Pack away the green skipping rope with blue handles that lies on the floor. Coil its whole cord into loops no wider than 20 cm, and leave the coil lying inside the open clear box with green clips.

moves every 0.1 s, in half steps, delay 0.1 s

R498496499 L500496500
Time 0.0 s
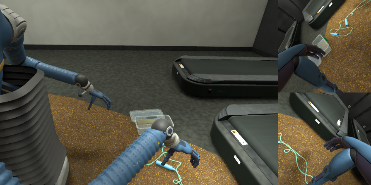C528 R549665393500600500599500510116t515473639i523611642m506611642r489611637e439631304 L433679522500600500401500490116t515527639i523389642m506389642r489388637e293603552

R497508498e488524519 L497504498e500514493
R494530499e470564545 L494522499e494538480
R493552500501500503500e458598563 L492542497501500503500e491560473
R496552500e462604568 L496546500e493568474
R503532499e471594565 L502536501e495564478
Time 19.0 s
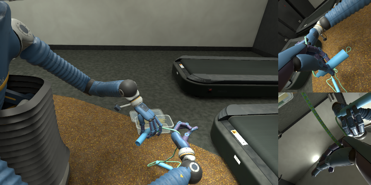C528 R562633420557478579418488556010t515505643i519532626m505528613r491524607e449639302 L511647423504600497413505549024t517472645i527433642m507433642r490394638e419637525

R449490442 L576482583499498497500e512464538
R436490455 L589478565e531466515
R428488472 L602476538
R423486487 L610476517
R422486508 L611480489
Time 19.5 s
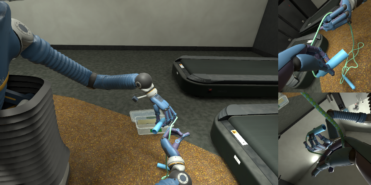C528 R547630408557478579418488556010t515505643i519532626m505528613r491524607e438641286 L534643440506600497413507549024t518472645i527433642m507433642r490395638e423629533

R427486523 L605482469
R436484542 L593480442
R446482556 L581480423
R460480567 L561476406500500496500
R476480572 L540470398500500493500e554488421
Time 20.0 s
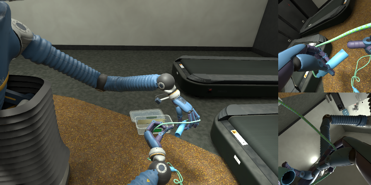C528 R531627417557478579418487556010t515505643i519532626m505528613r491524607e429644282 L559639427506600497413506549024t518472645i527433642m507433642r490395638e442624516

R491480575 L520454400496500483500e535496437
R502480568 L506438404489500476500e517508450
R514480561 L490426414481500474500
R524482553 L478420422474500477500
R532482546 L464418430469502485500
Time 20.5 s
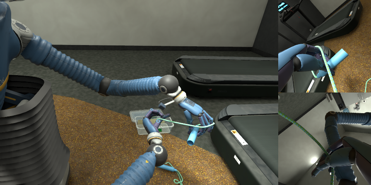C528 R531623435557478579418487555010t515505643i519532626m505528613r491524607e435645292 L563625402521597488415525547024t518472645i526433642m507434642r490395638e450624501

R538482541 L451420439467502496500
R549482535 L437428446469504509500
R557480529 L424438455471504520500
R564476519 L412456471482506529500e495508492
R567476509 L404468487492508535500e501498503
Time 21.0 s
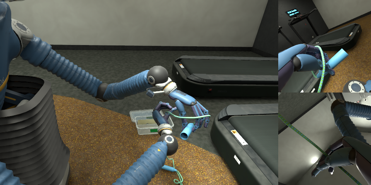C528 R544619444556478579417487555010t515505643i519532626m505528613r491524607e446642303 L547607386516591462415532541024t518472645i526433642m507434642r490395638e448630494

R570474497 L403470508502508539500e506488513
R570474487 L405474523509508539500
R565474475 L414490543520506532500
R554478470 L427506553528506522500
R533484478 L457506539520504513500
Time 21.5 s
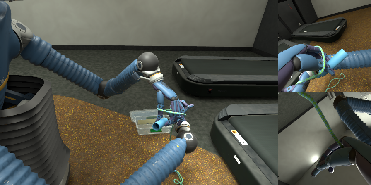C528 R562614441557478579418488555010t515505643i519532626m505528613r491524607e456635310 L522604392487594469412503547024t518472645i526433642m507434642r490395638e449627498

L482500517
L496498502503502502500
hold
hold
hold
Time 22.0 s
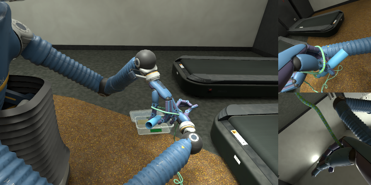C528 R564613439557478579418487555010t515505643i519532626m505528613r491524607e458633310 L518604395483595475412497548024t518472645i526433642m507434642r490395638e449625502

hold
hold
hold
hold
hold
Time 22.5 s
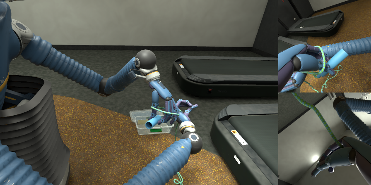C528 R564613439557478579418487555010t515505643i519532626m505528613r491524607e458633310 L518604395483595475412497548024t518472645i526433642m507434642r490395638e449625502

R514488481 L483518532515500495500
R528478459 L470540564529502488500
R529472443 L475550586530502479500
R519474439 L489546592524502473500
R507474432 L510532601514500474500
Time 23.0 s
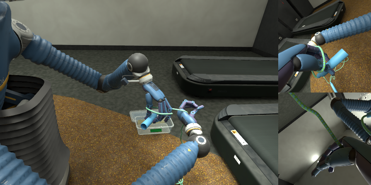C528 R569609430557478579418488556010t515505643i519532626m505528613r491524607e460631307 L514613409493599492413498548024t518472645i526433642m507434642r490395638e445624512

R495468429 L528512602507500478500
R478466430 L547490598
R465466438 L562474589500500496500e488468549
R454466450 L579468573e511462528
R446464459 L593466558
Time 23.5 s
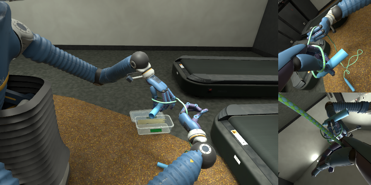C528 R565602413557478579418488556010t515505643i519532626m505528613r491524607e456628292 L526614434506600497413507549024t518472645i526433642m507434642r490395638e435621531

R436468474 L601466535
R434466489 L606464515
R432464507 L607462491
R434464522 L602464472
R438466539 L592464447
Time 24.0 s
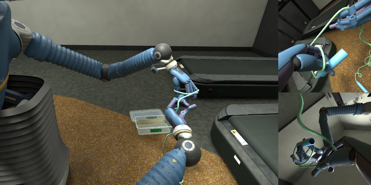C528 R549594410557478579418487556010t515505643i519532626m505528613r491524607e447628279 L553605439505600497413506549024t518472645i526433642m507434642r490395638e447610526

R441464553 L578462428
R452462565 L558460411500498496500
R467462571 L540456402500498493500
R484464570 L520446400497500486500e539480435
R496468566 L505432406492500479500e526486450
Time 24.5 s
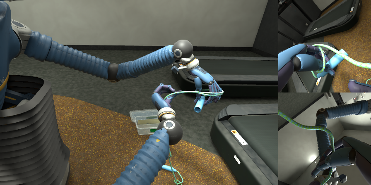C528 R537585425557478579418487556010t515505643i519532626m505528613r491524607e449628281 L570596418508600497413508548024t518472645i526433642m507434642r490395638e463601506

R505472560 L491422416484500476500
R514474553 L481416425479500477500
R522476547 L468414430473502483500
R528476541 L458414438469502490500e504502490
R537474535 L444418446468502499500e506488506
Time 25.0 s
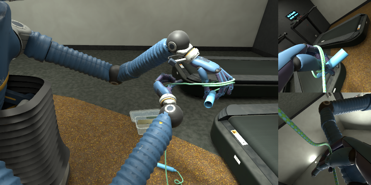C528 R541579439557478579418487555010t515505643i519532626m505528613r491524607e458625291 L567576397525595480416531545024t518472645i526433642m507434642r490395638e468600496

R545472530 L433424453470504510500e506492499
R551470525 L417440462476506523500e504500486
R558470517 L405454474484508533500
R562468506 L398462493496508537500
R565466494 L398466509503508540500
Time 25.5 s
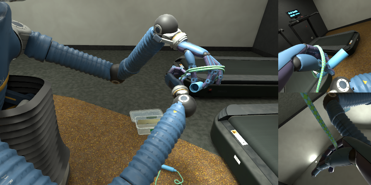C528 R554573445556478580417488555010t515505643i519532626m505528613r491524607e467620302 L546560385508591460413526542024t518472645i526433642m507434642r490395638e469598494

R563470483 L403472531513506536500
R559470473 L409484547521506530500
R550472465 L423506563532506517500
R543474458 L438526569537506504500
R534476450 L453540579537504490500
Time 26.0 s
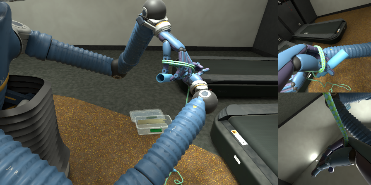C528 R569565439557478579418488556010t515505643i519532626m505528613r491524607e474612304 L523559397485596476412498548023t516472645i526433642m507433642r490395638e470592499

R525472445 L468546586533502478500
R513472435 L486540598525500471500
R501470427 L502528605515500469500e440514604
R483468426 L525506608507498478500
R466466429 L546486604502498489500
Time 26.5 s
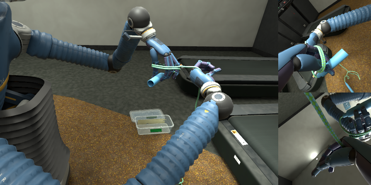C528 R573559422558478578419488557010t515505643i519532626m505528613r491524607e473608296 L520569422503600496413505549024t518472645i526433642m507433642r490395638e461592521

R450468436 L567472589
R439466447 L584470574
R428468464 L597470549
R426472479 L597472530
R449482491 L564482511501500498500
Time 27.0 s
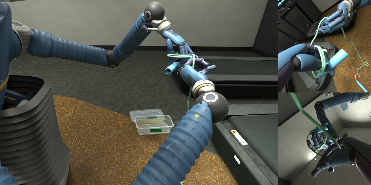C528 R558551409557478579418488556010t515505643i519532626m505528613r491524607e466607279 L541563440505600496413507548024t518472645i526433642m507433642r490395638e457587530

L523490505
L502496501
R499496502
hold
hold
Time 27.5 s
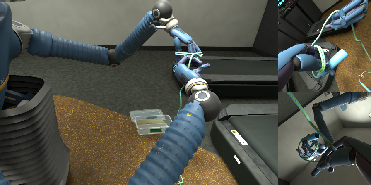C528 R554550409557478579418487556010t515505643i519532626m505528613r491524607e463607275 L547562441506600497413507549024t518472645i526433642m507433642r490395638e460585528

R497496501
hold
hold
hold
hold
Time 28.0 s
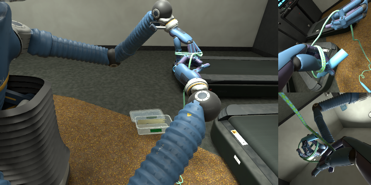C528 R554550409557478579418487555010t515505643i519532626m505528613r491524607e463607275 L546562441506600497413507549024t518472645i526433642m507433642r490395638e460585528

hold
R468486510 L541484488
R437476522 L584474472
R428472535 L595470446
R436474550 L584472430
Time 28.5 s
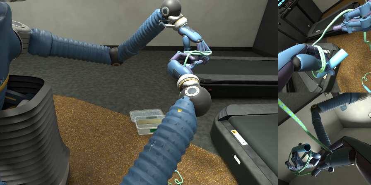C528 R546547411557478579418487556010t515505643i519532626m505528613r491524607e462607273 L558559437506600497413507549024t518472645i526433642m507433642r490395638e464581523

R451474564 L564472413e548462417
R464474572 L544468403499500494500e541466419
R479474574 L523456399497500486500e530478429
R493480571 L507444403492500479500e522490443
R507482564 L491430412484498473500
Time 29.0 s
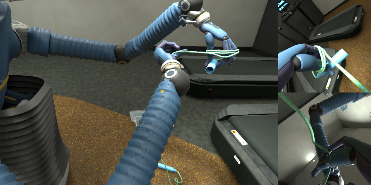C528 R537542429557478579418487555010t515505643i519532626m505528613r491524607e468603278 L571551414511599496413512549024t518472645i526433642m507433642r490395638e476571503

R514484556 L477422420477500476500
R524484548 L465420428471502482500e505510473
R532484543 L451420434466502490500e502492497
R542486535 L437430446466502502500e500486507
R549486531 L423438454470504514500e501474517
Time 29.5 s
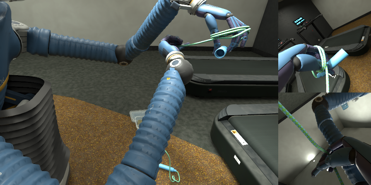C528 R543539442557478579418487555010t515505643i519532626m505528613r491524607e476599290 L564531393525593473417535543024t518472645i526433642m507433642r490396638e479569495

R557486522 L411458465479508527500e501478513
R561486515 L401474481488508535500e501488503
R564484503 L396480501498508541500e500492500
R563484490 L397484518506508539500
R559488478 L406498538517506534500
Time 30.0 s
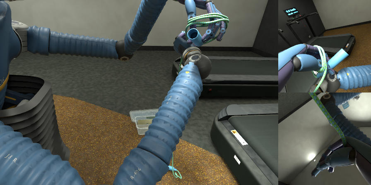C528 R559536445556478580417488555010t515505643i519532626m505528613r491524607e481596301 L538523386499592461412518544024t518472645i526433642m507433642r490396638e479563498

R555490468 L415516553526506526500
R546490460 L428536566535506512500
R538490455 L444550574538504500500e476478577
R527490449 L462560583535502486500e461476603
R518490445 L477562589528502478500e453498605
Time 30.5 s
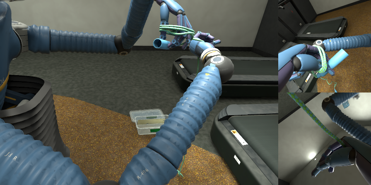C528 R572534435557478579418487555010t515505643i519532626m505528613r491524607e483594302 L520533403487598485412496548024t517472645i526433642m507433642r490396638e476559509

R503490438 L495556594519502474500e447528596
R493494432 L512548597509500475500e443544592
R479492428 L532526600503500483500
R462494429 L549508599
R445492437 L571496587
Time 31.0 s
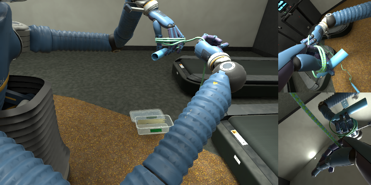C528 R571534418557478579418488556010t515505643i519532626m505528613r491524607e479594291 L524545428506600497413507549023t517472645i526433642m507433642r491396638e463562534

R432494450 L589498570
R425498469 L603498543
R420496485 L609496519e527508458
R416496506 L608494490
R419496525 L605496464
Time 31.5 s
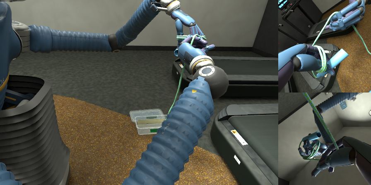C528 R553533409557478579418487556010t515505643i519532626m505528613r491524607e469597275 L549545441505600497413506549024t518472645i526433642m507433642r491396638e462563534

R430500544 L592498440
R442498558 L577498418
R455496571 L556490403500498493500
R469496575 L535482395497500489500
R486496576 L513466393493500481500e526492436
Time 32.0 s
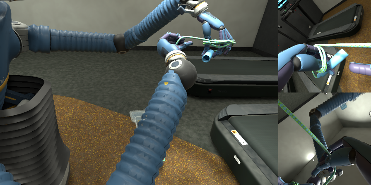C528 R538533423557478579418487555010t515505643i519532626m505528613r491524607e468597275 L569544422507600497413508548024t518472645i526433642m507433642r491396638e474558514

R500498571 L497450399488500474500e517498454
R514498565 L479434409479500473500e511510467
R524500555 L466432419471500479500e507524474
R535500546 L450434429464502489500
R541500540 L435436438462504500500
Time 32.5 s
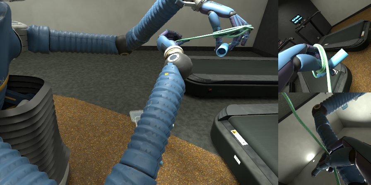C528 R541534439557478579418487555010t515505643i519532626m505528613r491524607e476596287 L567531397525595480416531545024t518472645i526433642m507433642r491396638e478558502

R550500534 L419452449469504516500
R558502524 L407474463478506528500
R563502513 L400488482489506536500
R561504505 L404496499497506536500e498504503
R539500498 L437498503501506524500
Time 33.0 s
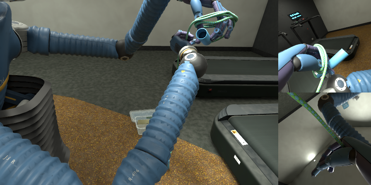C528 R556535445556478580417487555010t515505643i519532626m505528613r491524607e481596300 L544523386506592460412524542024t517472645i526433642m507433642r491396638e479563498

R513498501 L473498505
hold
L499496502
L497494501
hold
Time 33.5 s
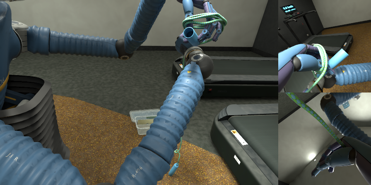C528 R559536445557478579418488555010t515505643i519532626m505528613r491524607e482596302 L538523386498592461412517544024t517472645i526433642m507433642r491396638e479562498

hold
hold
hold
hold
hold
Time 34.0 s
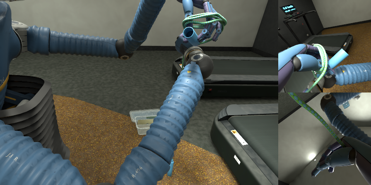C528 R559536445557478579418487555010t515505643i519532626m505528613r491524607e482596302 L538523386498592461412517544024t517472645i526433642m507433642r491396638e479562498

hold
R524500489 L459500517506502513500
R547502478 L424510535515504526500
R552504469 L418528552526504523500
R546506465 L429548561533506511500
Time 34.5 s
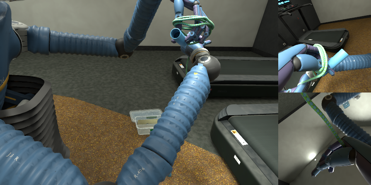C528 R565536442557478579418488555010t515505643i519532626m505528613r491524607e482596303 L528525391487593467412504546023t517472645i526433642m507433642r490396638e478561501

R537506460 L446564568534504498500
R529506454 L462570573534502488500
R517506450 L476572579527502479500
R509506444 L488570582520500475500
R499506438 L507562591512500477500e442544593
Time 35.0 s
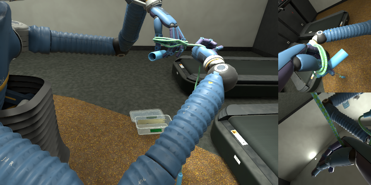C528 R573539430557478579418488556010t515505643i519532626m505528613r491524607e481596300 L518544411495600493413499548023t517472645i526433642m507433642r490396638e472564516

R486510432 L522548596504500482500e437542590
R469512429 L540534598500500488500
R454512434 L559524591
R441516444 L580518576
R431518459 L594518557
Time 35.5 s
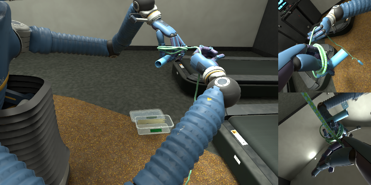C528 R566543413557478579418488556010t515505643i519532626m505528613r491524607e473600286 L529555435506600497413507549023t517472645i526433642m507433642r491396638e458572536

R422518477 L603516531
R419518494 L608518509
R420520514 L607520480e538498446
R424520530 L600520457e544496433
R434522549 L585520433e549498422
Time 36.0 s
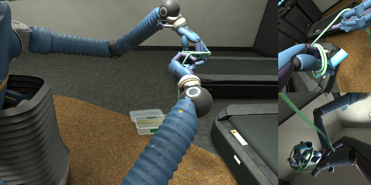C528 R547549411557478579418487556010t515505643i519532626m505528613r491524607e462607274 L556561438505600497413506549024t517472645i526433642m507433642r491397638e462573531

R446520560 L569520413e546500415
R462524573 L548514400500498493500e540504417
R478522576 L528502390497498486500e533506424
R493522576 L507482391490500478500
R508524571 L491466398482500472500
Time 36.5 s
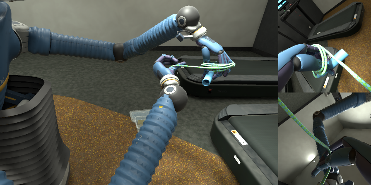C528 R537556428557478579418487555010t515505643i519532626m505528613r491524607e462612279 L571565414511599495413512548024t518472645i526433642m507433642r490397638e472571512

R519520564 L472450409474500474500
R527518555 L457446419466502483500
R539518543 L441450432463504496500
R548520537 L427462443464504508500e492542483
R557520529 L413482455475504522500e493532489
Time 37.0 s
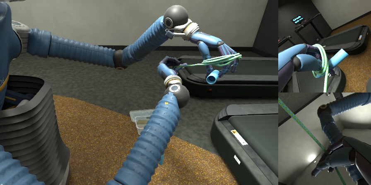C528 R545562442556478579418487555011t515504643i519532626m505528613r491524607e468615293 L561553391524592470417535543024t517472645i526433642m507433642r490397638e474579503

R561520519 L402500472484506533500e492528495
R565522505 L398516493494508539500e491524504
R564522495 L399520510502508539500e490516513
R563520483 L404524529513508536500e490506524
R556520474 L410534543521506530500e489500533
